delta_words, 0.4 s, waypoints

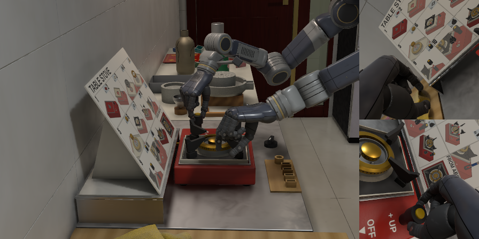R 40 491 1398, -1 100 0, -71 0 -71, 15, tips 15 26 124, 15 68 125, 6 44 63, -10 42 56, -22 41 51. L 94 443 1027, -45 88 -17, 89 43 -11, 9, tips 15 -30 125, 15 -64 126, 7 -44 74, -10 -40 66, -22 -39 59. Base. Camera 605, -1 34 94, 100 3 0

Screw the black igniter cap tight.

R down 1 cw 49 close 14t501513497i502487497m500500500r500500499l500500500 L right 0 open 1t500500500i500500500m500500500r500500500l500500500 B500500500
